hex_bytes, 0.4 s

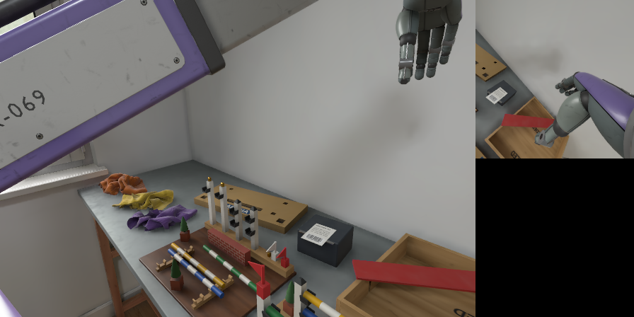R 284 19 484, 0 100 0, 59 0 81, 93, tips 15 -10 122, 21 103 119, 4 105 123, -13 105 119, -28 101 98. Base. Camera 512, -1 30 95, 100 4 0

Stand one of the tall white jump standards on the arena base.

80F7FF7FC8008008000008008008008008008008008008008008008008008008008CCB23800
